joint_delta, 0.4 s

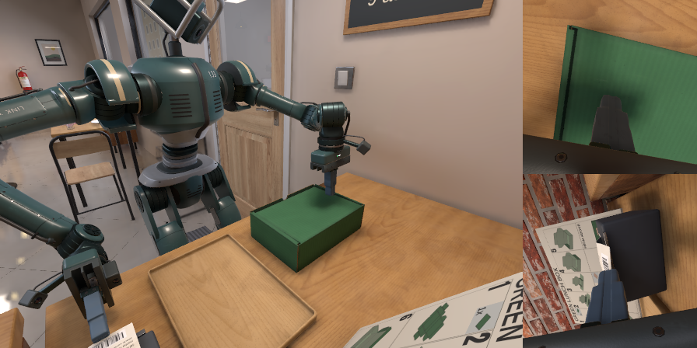R joints 52 82 -105 114 128 58 45, 454 -419 883, 98 -14 -17, -17 2 -99, 0. L joints 64 31 -62 92 64 -101 45, 508 147 918, 8 0 -100, -13 -99 -1, 0. Torso joints 400. Base. Camera 797 -419 1235, -64 65 -40, 72 69 -2

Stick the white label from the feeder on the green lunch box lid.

R502496503495502498499500 L500500500500500500500501 B500500500
